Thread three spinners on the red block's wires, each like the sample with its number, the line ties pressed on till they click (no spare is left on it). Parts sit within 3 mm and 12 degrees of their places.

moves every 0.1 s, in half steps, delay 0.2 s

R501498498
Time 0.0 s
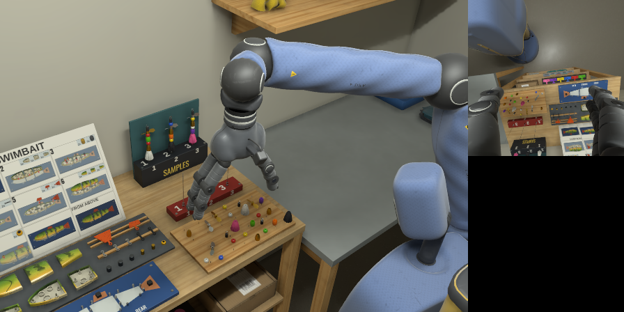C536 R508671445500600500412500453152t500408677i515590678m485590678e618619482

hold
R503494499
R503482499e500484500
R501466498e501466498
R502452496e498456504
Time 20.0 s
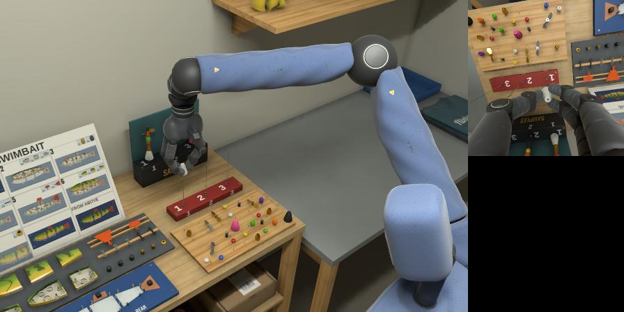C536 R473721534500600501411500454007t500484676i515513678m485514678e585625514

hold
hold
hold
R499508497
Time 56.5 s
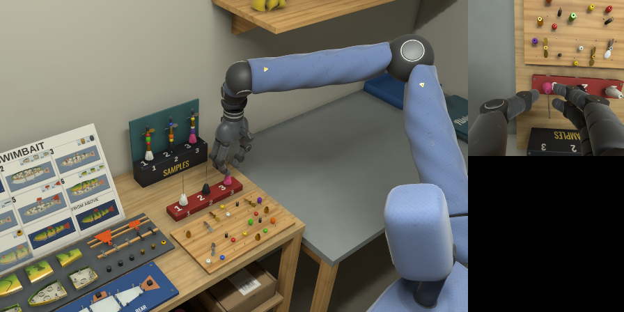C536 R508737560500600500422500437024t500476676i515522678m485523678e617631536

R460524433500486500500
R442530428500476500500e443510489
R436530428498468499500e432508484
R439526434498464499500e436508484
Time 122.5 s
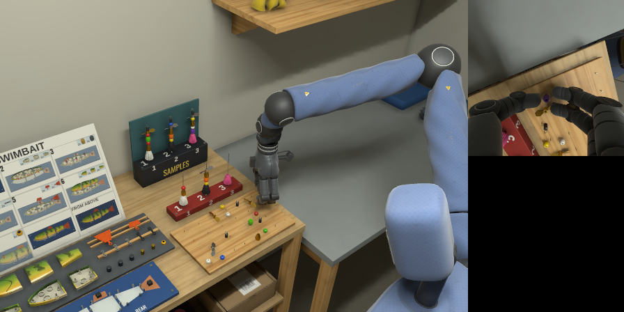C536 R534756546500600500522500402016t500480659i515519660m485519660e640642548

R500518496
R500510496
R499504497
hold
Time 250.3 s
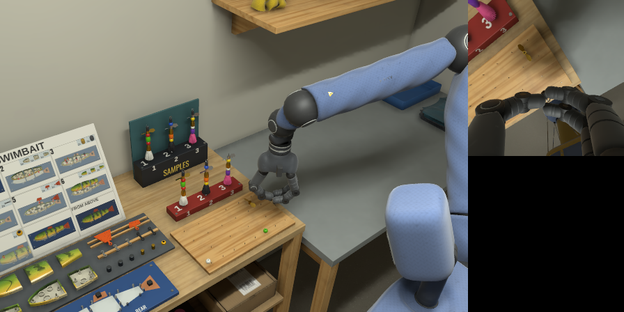C536 R539739524500600500600500497000t500488658i515508660m485506659e646621530

R483468516502552501500
R483468516500554500500
R481468515500554500500
R480468517502556501500e487500500
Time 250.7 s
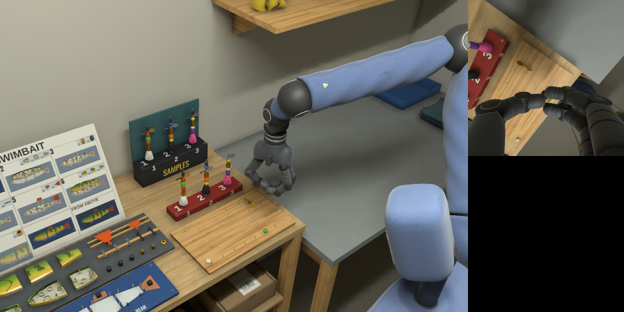C536 R535733527500600501592500461000t500488658i515508660m485506659e645621529

R481466515503556499500e486498497
R481464515501558498500e483500498
R480466517500558500500e484502501
R479468519499558502500e488504505
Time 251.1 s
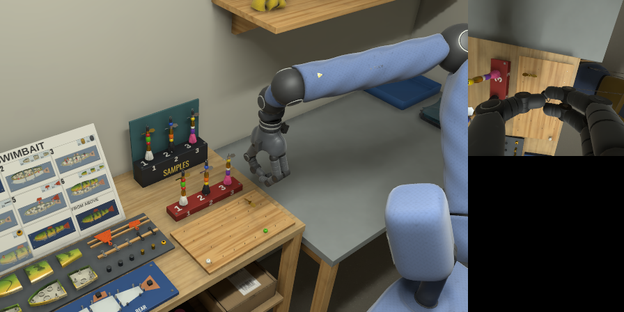C536 R532727531500600500568500427000t500488658i515508660m485506659e642621529

R480470521489552508500
R479474523479546516500
R481482529472540524500
R479484530471536532500
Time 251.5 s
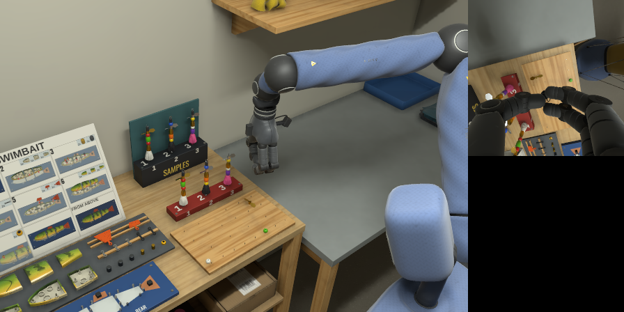C536 R527720536497600497532498405000t500488658i515508660m485506659e641622531

R479484528472534538500
R479484525473536540500e608612570
R479486523475534541500e609614559
R478486522479534543500e605614550
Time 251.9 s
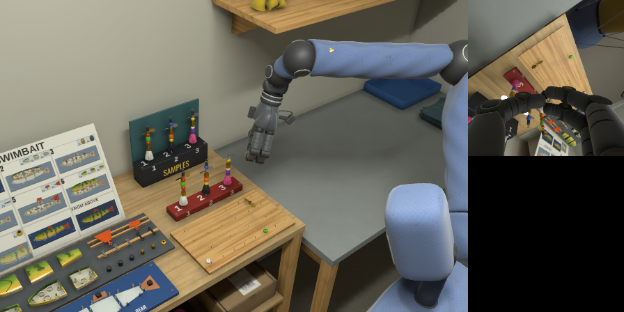C536 R522716542473594481506482402000t500488658i515508660m485506659e657639546

R478488522480532544500e601612539
R479488521484532546500
R481490520487530545500
R481494520488526546500
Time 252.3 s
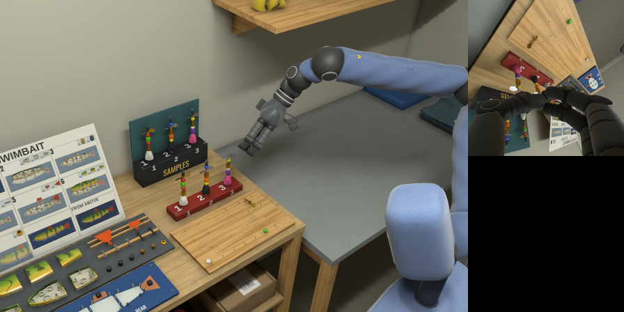C536 R517713548442578477490465407000t500488658i515508660m485506659e677661555

R480504521489514548500
R480512521491506549500e563610513
R482516522491502549500e551604510
R482514518492500547500
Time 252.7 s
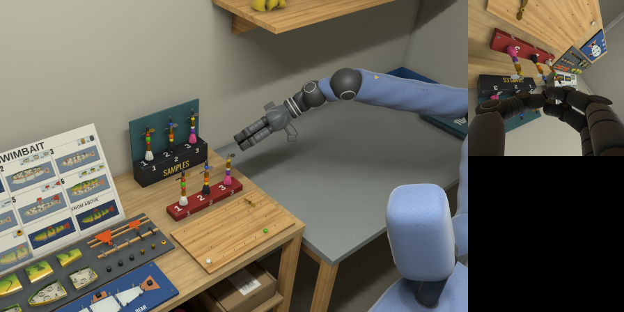C536 R512712553418554483487452413000t500488658i515508660m485506659e692681559

R483516516493500546500
R483516516495500542500
R487518513495500538500
R489522508496500530500
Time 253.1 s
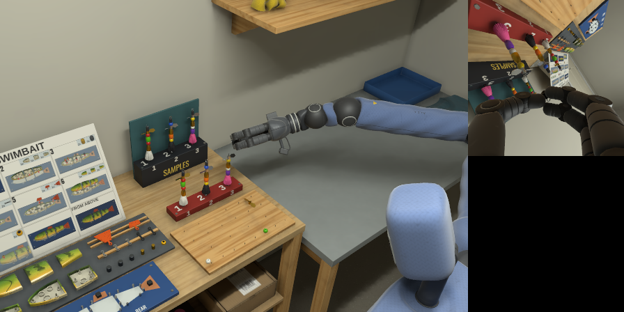C536 R508714558406527481501446416000t500488658i515508660m485506659e699700562

R492528503497500519500
R496530498499500511500
R498518495e502516501
Re500504500
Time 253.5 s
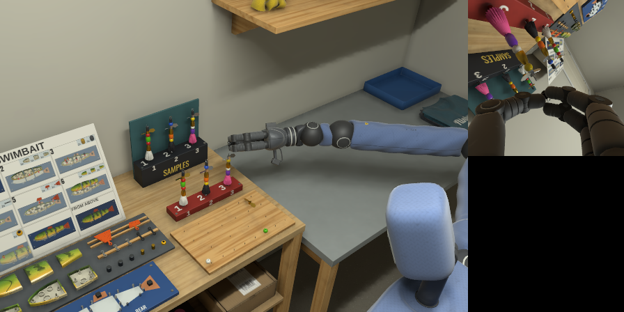C536 R506719562402504481514444418000t500488658i515508660m485506659e700713563

R498498495
hold
hold
hold
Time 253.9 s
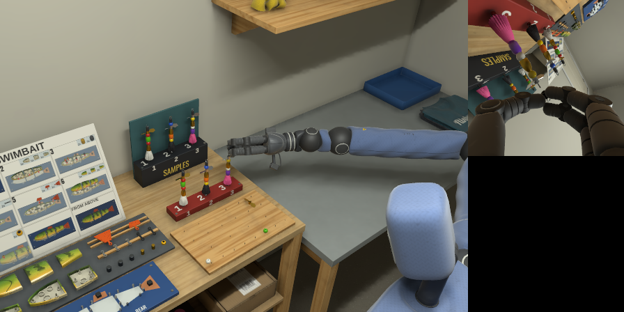C536 R506721562402501481515444419000t500488658i515508660m485506659e700714563

R499498497500494504500m500499500
R501500498500488509500
R500502500501484512500
R500502500500484513500
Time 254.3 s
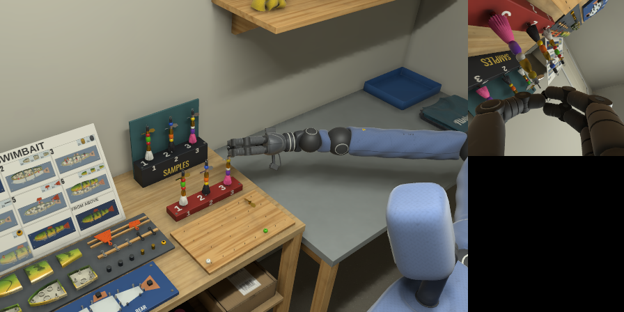C536 R506722561402500479517444419000t500488658i515508660m485506659e699715564

R501502498500484513500i500497499
R501502498499486511500
R501500498499492506500
R499498497
